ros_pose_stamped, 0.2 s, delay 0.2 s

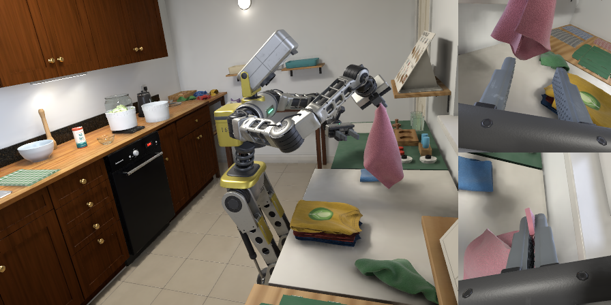R 552 -120 1208, 38 68 -63, 82 8 57, 3. L 437 5 1054, 50 -86 -8, -86 -51 7, 42. Base. Camera 519 -1425 1501, -38 87 -31, 92 36 -14
right_pose: {position: {x: 0.5519, y: -0.1198, z: 1.2076}, orientation: {x: -0.528, y: -0.732, z: -0.428, w: 0.050}}
right_gripper: {position: 0.0034}
left_pose: {position: {x: 0.4371, y: 0.0045, z: 1.0541}, orientation: {x: 0.651, y: -0.344, z: 0.576, w: 0.356}}
left_gripper: {position: 0.0424}
base: {forward: 0.0000, left: 0.0000, turn_left: 0.000}

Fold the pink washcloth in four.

right_pose: {position: {x: 0.5506, y: -0.1214, z: 1.2076}, orientation: {x: -0.486, y: -0.760, z: -0.425, w: 0.074}}
right_gripper: {position: 0.0000}
left_pose: {position: {x: 0.4583, y: 0.0055, z: 1.0508}, orientation: {x: 0.625, y: -0.372, z: 0.542, w: 0.422}}
